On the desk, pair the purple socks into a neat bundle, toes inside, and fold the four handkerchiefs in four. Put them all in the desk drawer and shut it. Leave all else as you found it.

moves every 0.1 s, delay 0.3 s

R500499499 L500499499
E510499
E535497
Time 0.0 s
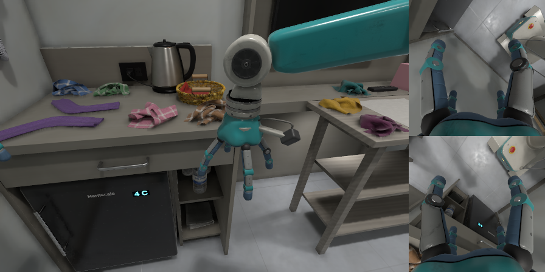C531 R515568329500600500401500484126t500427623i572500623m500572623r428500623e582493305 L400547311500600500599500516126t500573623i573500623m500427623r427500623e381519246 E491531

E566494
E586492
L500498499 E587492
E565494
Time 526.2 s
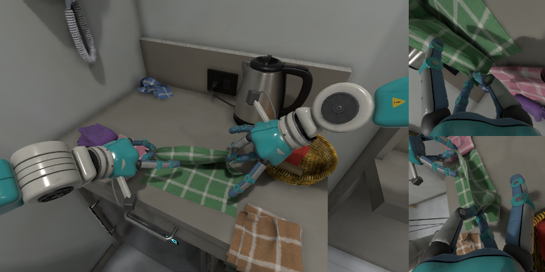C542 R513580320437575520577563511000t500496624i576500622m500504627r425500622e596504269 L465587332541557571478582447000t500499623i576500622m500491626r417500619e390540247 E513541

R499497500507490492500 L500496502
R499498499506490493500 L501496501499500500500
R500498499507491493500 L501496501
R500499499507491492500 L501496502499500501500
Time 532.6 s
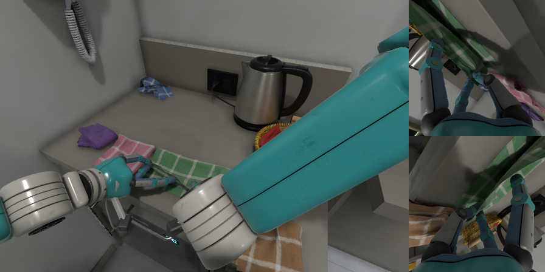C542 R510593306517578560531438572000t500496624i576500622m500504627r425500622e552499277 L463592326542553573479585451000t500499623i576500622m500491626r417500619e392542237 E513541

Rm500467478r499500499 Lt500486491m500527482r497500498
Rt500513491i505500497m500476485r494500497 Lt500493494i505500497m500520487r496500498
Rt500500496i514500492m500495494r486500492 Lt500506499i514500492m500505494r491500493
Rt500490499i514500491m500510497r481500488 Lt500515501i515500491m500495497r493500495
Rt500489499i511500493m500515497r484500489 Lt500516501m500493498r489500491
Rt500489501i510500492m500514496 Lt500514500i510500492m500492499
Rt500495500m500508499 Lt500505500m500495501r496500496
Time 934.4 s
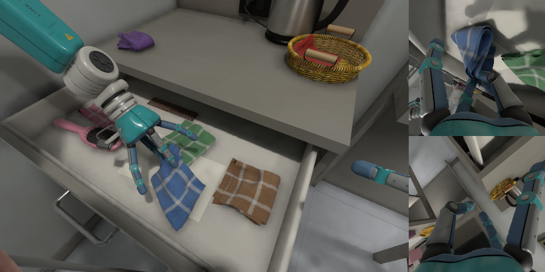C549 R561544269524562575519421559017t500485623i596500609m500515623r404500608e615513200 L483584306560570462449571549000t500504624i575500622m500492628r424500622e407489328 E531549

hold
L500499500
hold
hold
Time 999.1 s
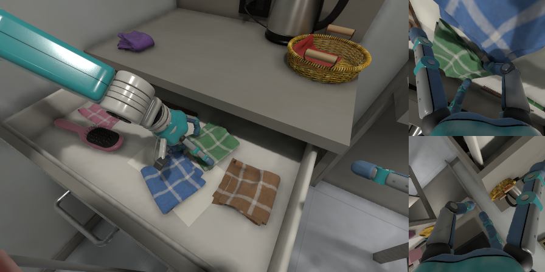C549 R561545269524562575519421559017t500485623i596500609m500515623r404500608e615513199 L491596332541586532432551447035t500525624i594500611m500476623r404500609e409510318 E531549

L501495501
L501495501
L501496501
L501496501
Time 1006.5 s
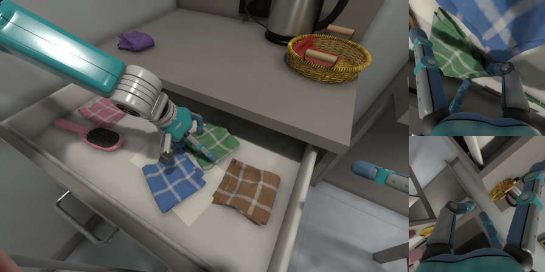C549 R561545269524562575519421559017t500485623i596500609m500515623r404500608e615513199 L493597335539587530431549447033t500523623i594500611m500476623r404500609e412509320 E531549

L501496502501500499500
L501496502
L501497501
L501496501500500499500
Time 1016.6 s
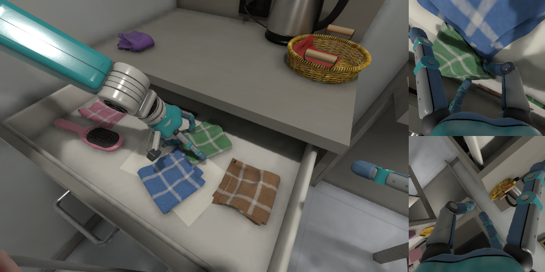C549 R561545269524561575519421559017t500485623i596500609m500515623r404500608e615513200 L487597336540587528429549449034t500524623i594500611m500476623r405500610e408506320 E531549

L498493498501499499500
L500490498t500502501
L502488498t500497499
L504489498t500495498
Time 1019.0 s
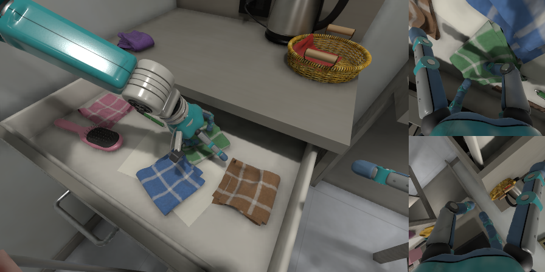C549 R561544269524562575519421559017t500485623i596500609m500515623r404500608e615513200 L499594333540587529430550449034t500524623i594500611m500476623r405500610e416509321 E531549

L500499499
L500500499
hold
L500501500
hold
L500500499
L500500499
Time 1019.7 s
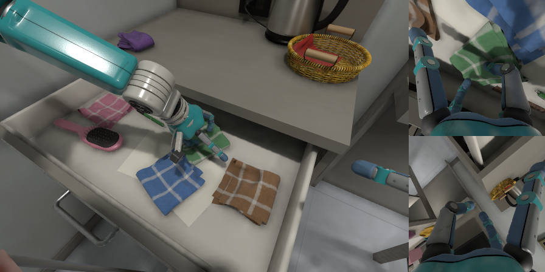C549 R561544269524562575519421559017t500485623i596500609m500515623r404500608e615513200 L499594333540587529430550449034t500524623i594500611m500476623r405500610e416510321 E531549

L500501500
L499501500
hold
L500500499
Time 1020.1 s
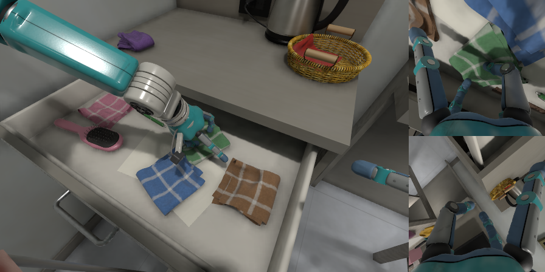C549 R561544269524562575519421559017t500485623i596500609m500515623r404500608e615513200 L500595333540587529430550449034t500524623i594500611m500476623r405500610e417510321 E531549

L500501500
hold
L500500499
L500500499
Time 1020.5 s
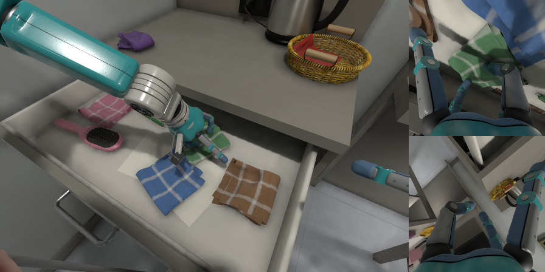C549 R561544269524562575519421559017t500485623i596500609m500515623r404500608e615513200 L500596333540587529430550449034t500524623i594500611m500476623r405500610e417510321 E531549

L500501500
L500501500501501500500
L500499500500500500500
L499498499
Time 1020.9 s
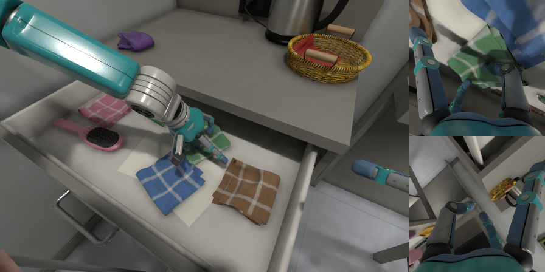C549 R561544269524562575519421559017t500485623i596500609m500515623r404500608e615513200 L500596333540587529430550449034t500523623i594500611m500476623r405500610e417511320 E531549

Lt500502501
L500499500
hold
hold
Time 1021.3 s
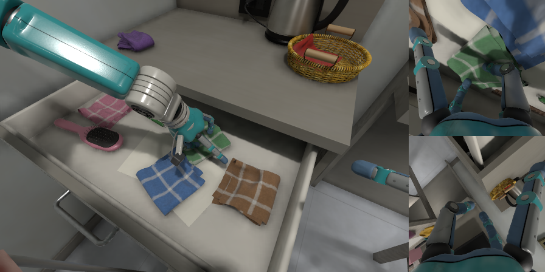C549 R561544269524562575519421559017t500485623i596500609m500515623r404500608e615513200 L500596333540587529430550449033t500523623i594500611m500476623r405500610e417511320 E531549

L500499499501501500500t500502500
hold
L501499498
L502499498t500502501
L503499498
L503499497
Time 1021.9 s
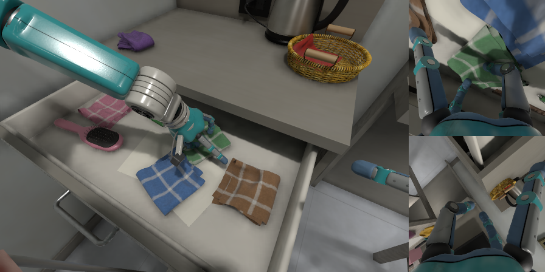C549 R561544269524562575519421559017t500485623i596500609m500515623r404500608e615513200 L500596333540587530430550450034t500524623i594500611m500476623r405500610e417511320 E531549

L503499497
L503499497
L502499498
L502499498
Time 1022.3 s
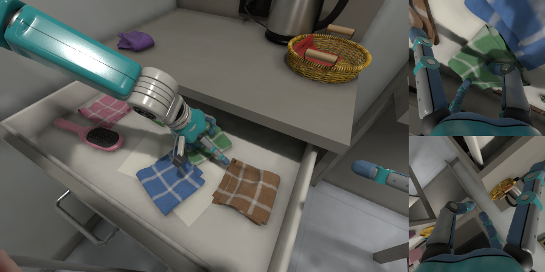C549 R561544269524562575519421559017t500485623i596500609m500515623r404500608e615513200 L501596332540587530430550450034t500524623i594500611m500476623r405500610e418512320 E531549

L502499498
L503499497
L503500497t500501501
L503500498500500499500
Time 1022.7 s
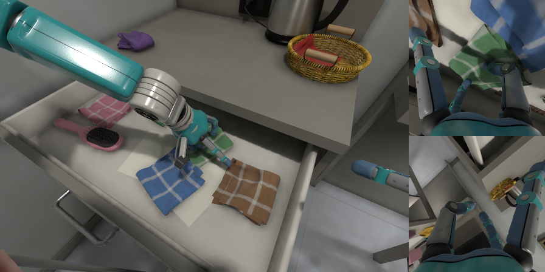C549 R561544269524562575519421559017t500485623i596500609m500515623r404500608e615513200 L502596331540587530430550450034t500524623i594500611m500476623r405500610e419512320 E531549

L502499498
L502499497
L503499497
L503499498
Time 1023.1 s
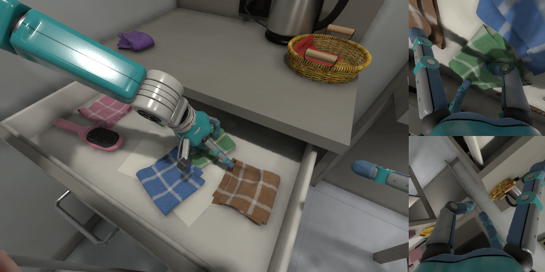C549 R561544269524562575519421559017t500485623i596500609m500515623r404500608e615513200 L503596330541586530430550450033t500523623i594500611m500476623r405500610e419513319 E531549

L503499498t500502500
L503499498
L503499498
L502499498
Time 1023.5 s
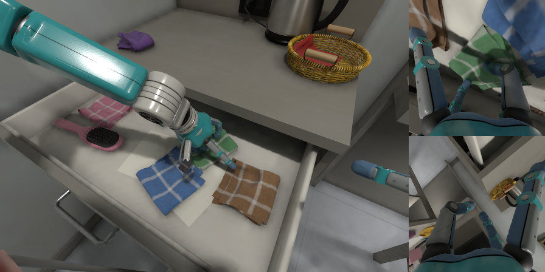C549 R561544269524562575519421559017t500485623i596500609m500515623r404500608e615513200 L504596329541586529430550450033t500523623i594500611m500476623r405500610e420514319 E531549

L502499498
L503499497
L503499497
L502499498
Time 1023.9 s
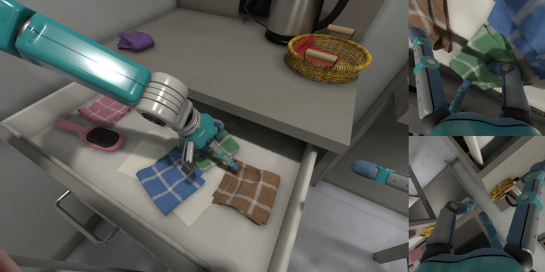C549 R561544269524562575519421559017t500485623i596500609m500515623r404500608e615513200 L506596329541586530430550450034t500524623i594500611m500476623r405500610e421514319 E531549

L502499498
L502499498
L502499498
hold
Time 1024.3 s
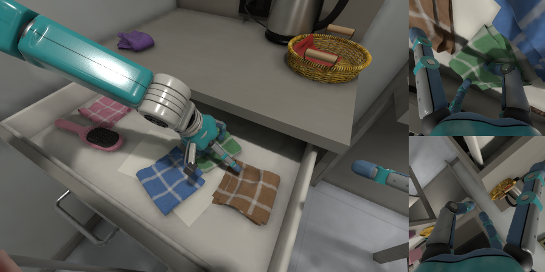C549 R561544269524562575519421559017t500485623i596500609m500515623r404500608e615513200 L507596328541586530430550450034t500524623i594500611m500476623r405500610e422515319 E531549

hold
hold
L499495499
L499490498
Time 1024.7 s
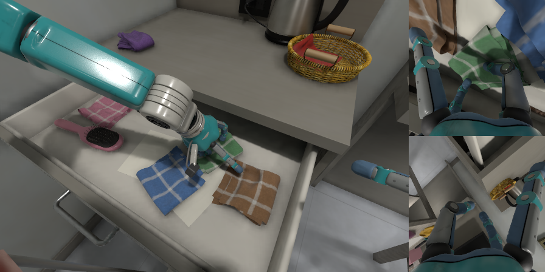C549 R561544269524562575519421559017t500485623i596500609m500515623r404500608e615513200 L507596327541586529430550450034t500524623i594500611m500476623r405500610e422515318 E531549

L497486497501501500500
L495485495501502499500t500499500
L491485494501504498500
L487485493501506498500
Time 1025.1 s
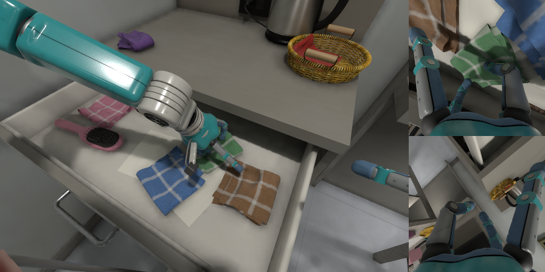C549 R561544269524562575519421559017t500485623i596500609m500515623r404500608e615513200 L507594326541586530430550450035t500525623i594500611m500476623r405500610e422515319 E531549

L483486493501506498500e480486503
L480487493501506497500i503500497e477486501
L478489493501507497500e475486499
L476490494502507497500e475486498
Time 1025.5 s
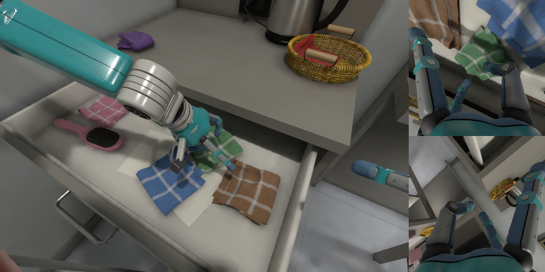C549 R561544269524562575519421559017t500485623i596500609m500515623r404500608e615513200 L503588324545585528428553455034t500524623i594500611m500476623r405500610e416511320 E531549

L477490497502506497500e476485497
L478490499501506498500e478484497
L480491501501508498500
L481492503501510498500
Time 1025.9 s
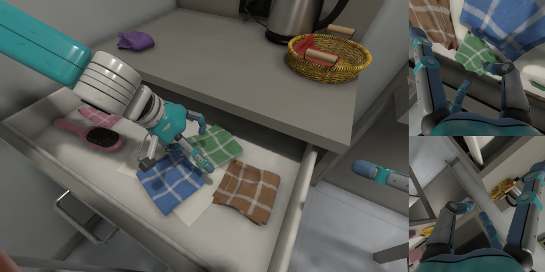C549 R561544269524562575519421559017t500485623i596500609m500515623r404500608e615513200 L493583321551582525426557464034t500524623i594500611m500476623r405500610e405504320 E531549

L480492505500511497500
L480493506500511497500
L479494507501511498500
L479494507501511498500
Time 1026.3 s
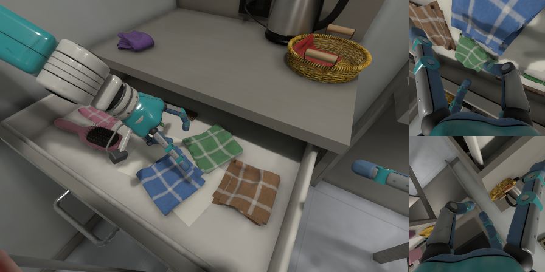C549 R561544269524561575519421559017t500485623i596500609m500515623r404500608e615513200 L485580322556580521424560473034t500524623i594500611m500476623r405500610e396496319 E531549

L480494508500510498500
L482495509500509498500
L486496508500507499500
L490497505500505499500
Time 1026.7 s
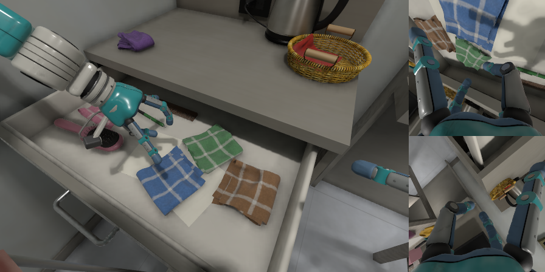C549 R561544269524562575519421559017t500485623i596500609m500515623r404500608e615513200 L475577325562578510423563488034t500524623i594500611m500476623r405500610e390486320 E531549

L495498503500503499500
L498499501
hold
hold
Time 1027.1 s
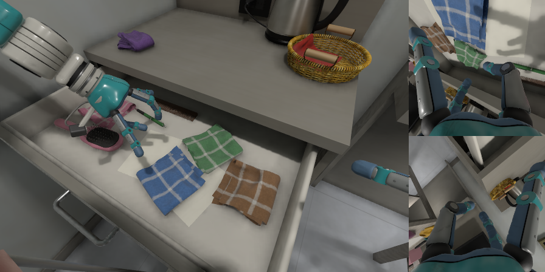C549 R561544269524562575519421559017t500485623i596500609m500515623r404500608e615513200 L470576328564577504424564496034t500524623i594500611m500476623r405500610e389480321 E531549

L503501500500498501500
L506503501500496502500
L510506502500494503500
L513508503500493503500
L514509504499492503500
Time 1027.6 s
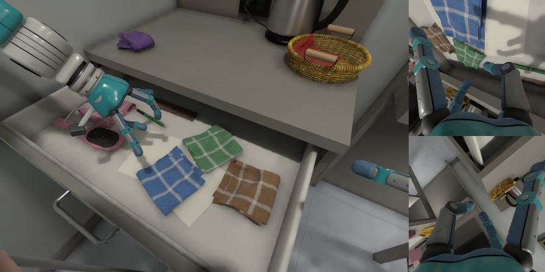C549 R561544269524562575519421559017t500485623i596500609m500515623r404500608e615513200 L470577329564577504423564495034t500524623i594500611m500476623r405500610e390480321 E531549

L515509504499491504500
L515510505500490504500
L515510505500490504500
L514511505499491504500
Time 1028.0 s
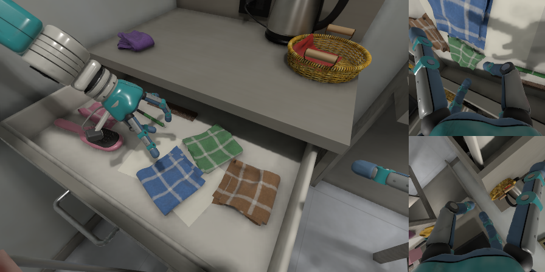C549 R561544269524562575519421559017t500485623i596500609m500515623r404500608e615513200 L475580330560580510422561487034t500524623i594500611m500476623r405500610e394485322 E531549

L515510506499492503500
L515510506499492503500
L514511506499492503500
L513510506499493502500
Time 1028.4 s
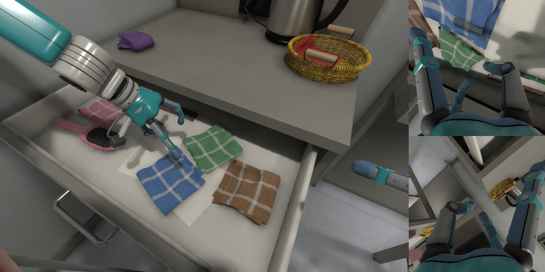C549 R561544269524562575519421559017t500485623i596500609m500515623r404500608e615513200 L482586333553583517421555474034t500524623i594500611m500476623r405500610e400492324 E531549

L511508506499494502500
L509506505500495502500
L506505504500496502500
L503502502
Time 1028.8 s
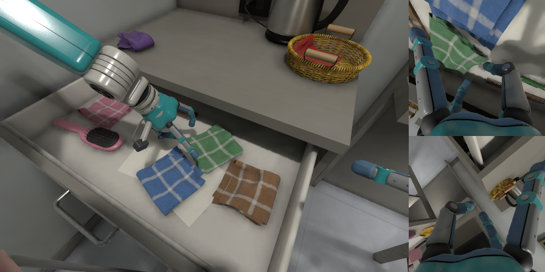C549 R561544269524562575519421559017t500485623i596500609m500515623r404500608e615513200 L488591335547586522422552464034t500524623i594500611m500476623r405500610e407498324 E531549

hold
hold
hold
hold
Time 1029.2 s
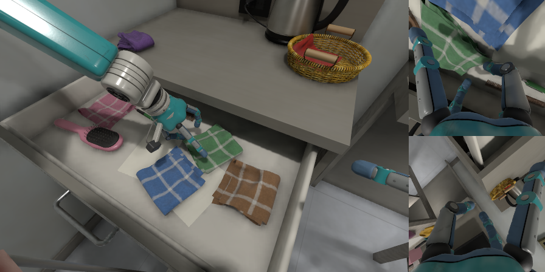C549 R561544269524562575519421559017t500485623i596500609m500515623r404500608e615513200 L491593337543587524423550459034t500524623i594500611m500476623r405500610e412501325 E531549

L499500499
L500501499
L500501500
L500501500e502499501
hold
L500500500
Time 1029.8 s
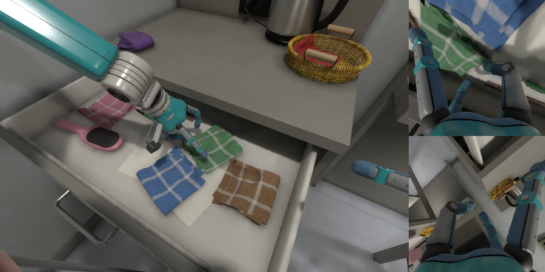C549 R561544269524562575519421559017t500485623i596500609m500515623r404500608e615513200 L491594337543587524423550459034t500524623i594500611m500476623r405500610e412501325 E531549

L500501499
L500501499
L500501500500500499500
hold
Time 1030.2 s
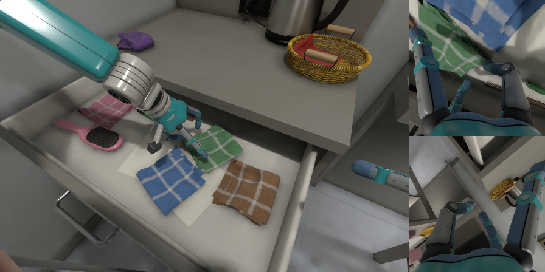C549 R561544269524562575519421559017t500485623i596500609m500515623r404500608e615513200 L491595337544587524423550459034t500524623i594500611m500476623r405500610e412501325 E531549

L500500500
L500500500
L500501499
L500501499
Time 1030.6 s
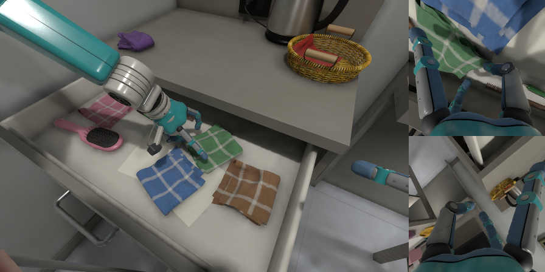C549 R561544269524562575519421559017t500485623i596500609m500515623r404500608e615513200 L491596337544587524424550459034t500524623i594500611m500476623r405500610e412502324 E531549

hold
L500500500
L500501500
L500499500
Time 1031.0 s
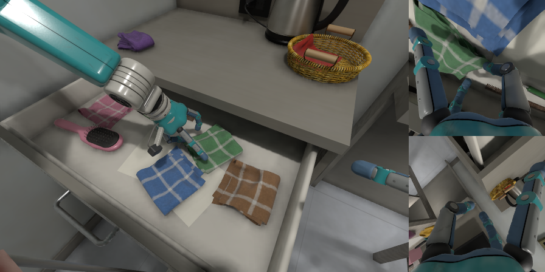C549 R561544269524562575519421559017t500485623i596500609m500515623r404500608e615513200 L491596337544586524424550459034t500524623i594500611m500476623r405500610e413503324 E531549

L500498499
Lt500502500
Lt500502500
hold
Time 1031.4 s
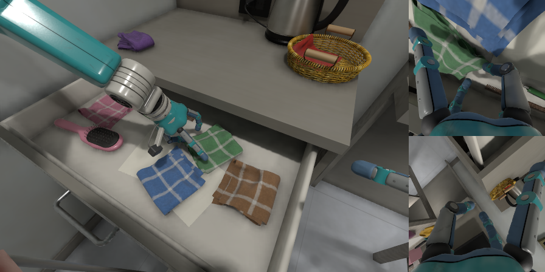C549 R561544269524562575519421559017t500485623i596500609m500515623r404500608e615513200 L491597337544586524424550459032t500522623i594500611m500476623r405500610e413503324 E531549

hold
Lt500501501
L500499499
L501499498
L501499497
L501499497
L501499497
L502499497
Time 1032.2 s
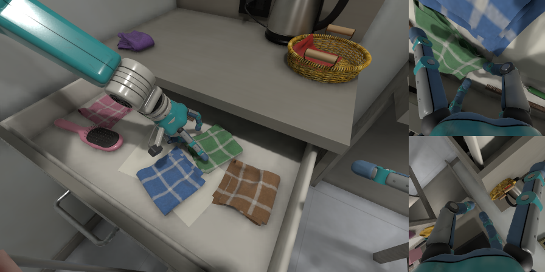C549 R561544269524562575519421559017t500485623i596500609m500515623r404500608e615513200 L492596337544586524424550459033t500523623i594500611m500476623r405500610e413503324 E531549

L502499497
L501499498
L501499498t500502500
L501499497
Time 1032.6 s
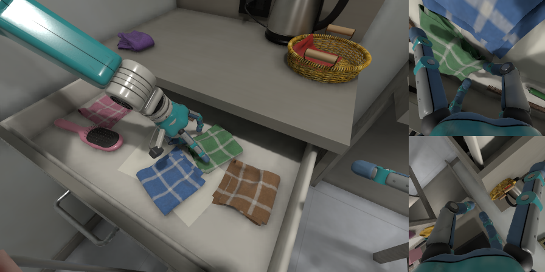C549 R561544269524562575519421559017t500485623i596500609m500515623r404500608e615513200 L492596336544586524424550459034t500524623i594500611m500476623r405500610e413504324 E531549

L501499497
L501499498
Lt500501501
L500499499
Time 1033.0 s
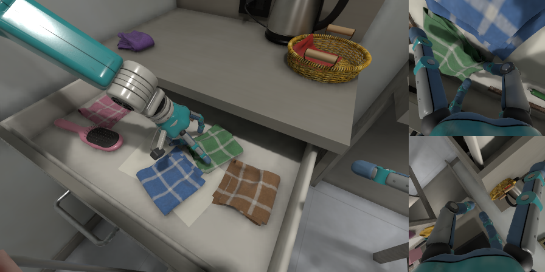C549 R561544269524562575519421559017t500485623i596500609m500515623r404500608e615513200 L493596335544586524424550459034t500524623i594500611m500476623r405500610e413504323 E531549

hold
hold
L500496499
L499492499t500501500
L499487499
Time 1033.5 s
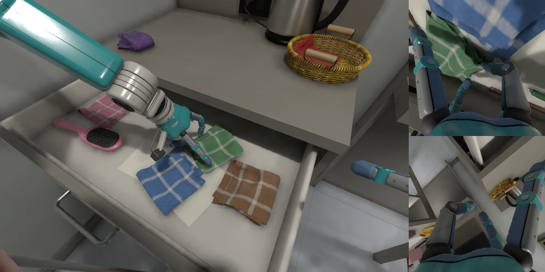C549 R561544269524562575519421559017t500485623i596500609m500515623r404500608e615513200 L493596334544586524424550459034t500524623i594500611m500476623r405500610e413504323 E531549

L498485499t500499499
L497485498500502499500
L495486498500505498500t500499500
L493486497501506497500
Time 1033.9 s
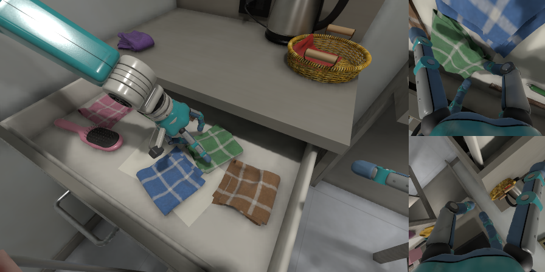C549 R561544269524562575519421559017t500485623i596500609m500515623r404500608e615513200 L493594334544587524424550459035t500525624i594500611m500476623r405500610e412503324 E531549

L491486496501505497500
L490486495501505497500
L488487496501505497500
L486488496501506497500
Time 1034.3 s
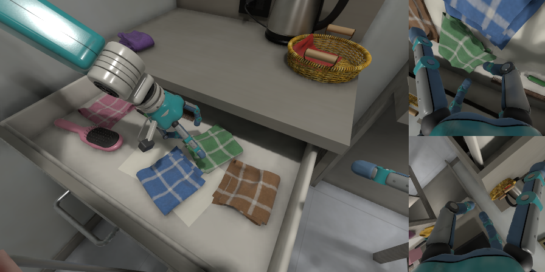C549 R561544269524562575519421559017t500485623i596500609m500515623r404500608e615513199 L491588333548585522423552464034t500524623i594500611m500476623r405500610e408498325 E531549

L485489495501506497500
L483490494501505497500
L482490494501505497500
L482492494501505497500
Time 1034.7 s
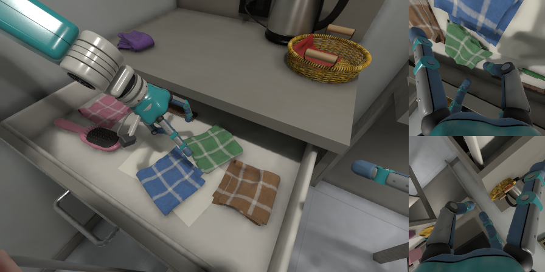C549 R561544269524562575519421559017t500485623i596500609m500515623r404500608e615513200 L486582331553583519422556471034t500524623i594500611m500476623r405500610e401493324 E531549

L483494494501505498500
L486495496500504498500
L489496497500502499500
L494497498
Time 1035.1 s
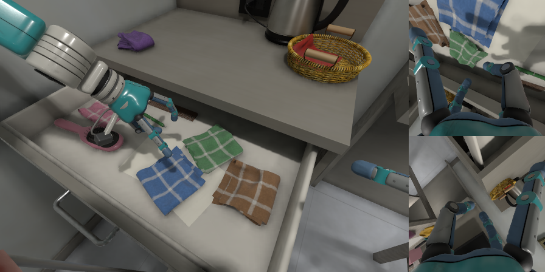C549 R561544269524562575519421559017t500485623i596500609m500515623r404500608e615513200 L477578329558580515423560479034t500524623i594500611m500476623r405500610e393488321 E531549

hold
hold
L501500498500503501500t500499500i502500498r499500499
L503500497500506502500t500495498m500506498
